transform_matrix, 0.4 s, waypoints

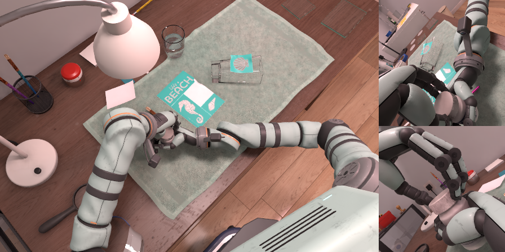R 500 -55 858, 8 100 0, 100 -8 -1, 0, tips 16 45 98, 17 52 103, 4 35 102. L 497 -99 893, -1 0 -100, -8 100 0, 28, tips 1 -19 103, 19 -58 105, 2 -61 106. Camera 236 84 1658, 28 -29 -92, -71 -71 0
right matrix: 0.007 0.997 0.082 0.500 -0.002 -0.082 0.997 -0.055 1.000 -0.007 0.002 0.858; gripper: 0.000; thumb: 0.016 0.045 0.098; index: 0.017 0.052 0.103; middle: 0.004 0.035 0.102
left matrix: -0.997 -0.077 -0.006 0.497 -0.077 0.997 -0.003 -0.099 0.006 -0.003 -1.000 0.893; gripper: 0.028; thumb: 0.001 -0.019 0.103; index: 0.019 -0.058 0.105; middle: 0.002 -0.061 0.106

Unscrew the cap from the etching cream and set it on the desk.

right matrix: 0.007 0.996 0.088 0.500 0.002 -0.088 0.996 -0.056 1.000 -0.007 -0.002 0.858; thumb: 0.017 0.073 0.079; index: 0.017 0.045 0.101; middle: 0.006 0.020 0.092
left matrix: -0.640 -0.768 -0.005 0.498 -0.768 0.640 -0.004 -0.101 0.006 0.002 -1.000 0.894; gripper: 0.008; thumb: 0.023 -0.068 0.073; index: 0.017 -0.026 0.089; middle: 0.004 -0.039 0.096
